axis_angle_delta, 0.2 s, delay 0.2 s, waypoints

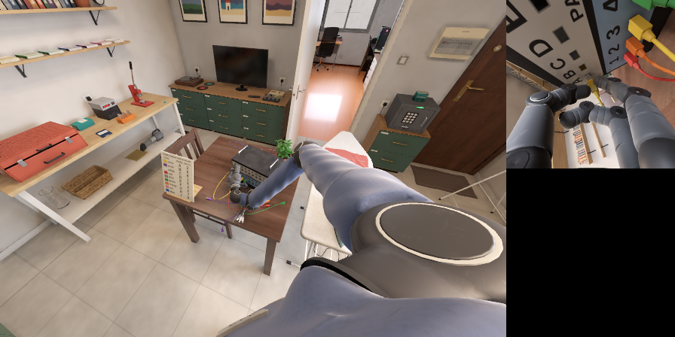R 935 -407 900, 91 -40 -11, 12 52 -85, 0, tips 0 -11 167, 15 13 177, -15 -25 119. Base. Camera 127 -52 1732, 61 -39 -69, -54 -84 0

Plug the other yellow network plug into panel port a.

position: -0.1 -0.1 -0.1; rotation: 0.17 -0.59 0.79 0.1; gripper: 0.0; thumb: 0.0 1.1 -0.6; index: 0.0 -1.6 -0.7; middle: 0.0 0.0 0.1
base: 0.0 0.0 0.0
